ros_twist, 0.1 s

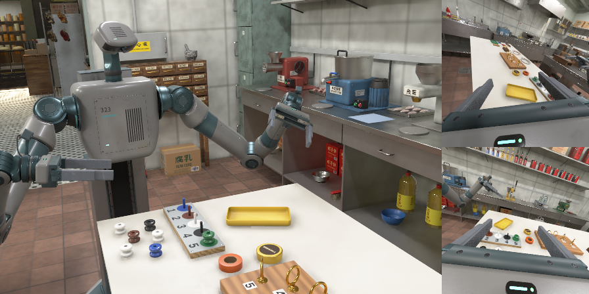R 582 -153 1101, 18 97 -15, 98 -16 11, 128. L 508 476 1078, 77 -58 -25, -45 -78 43, 128. Camera 1638 -332 1456, -86 42 -29, 45 89 -4

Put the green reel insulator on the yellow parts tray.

right_twist: {linear: {x: 0.000, y: 0.000, z: 0.000}, angular: {x: 0.00, y: 0.00, z: 0.00}}
right_gripper: {position: 0.128}
left_twist: {linear: {x: 0.000, y: 0.000, z: -0.001}, angular: {x: 0.00, y: 0.00, z: 0.00}}
left_gripper: {position: 0.128}
